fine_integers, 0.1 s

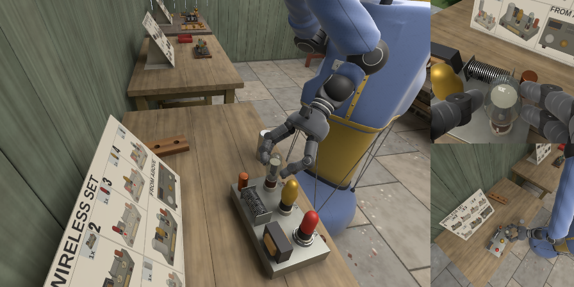R 754 44 142, 78 -11 -62, -14 -99 -1, 42, tips 0 -33 176, 15 30 178, -15 33 178. Base. Camera 1180 239 568, -55 -55 -63, -71 71 0
75394,4354,14219,27687,-2017,13519,4209,0,-3313,17582,1517,2957,17794,-1517,3335,17811,0,0,0

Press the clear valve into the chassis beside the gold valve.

75359,4357,14224,27688,-2005,13517,6134,0,-4234,17679,1517,4084,17792,-1517,4182,17808,0,2,-4
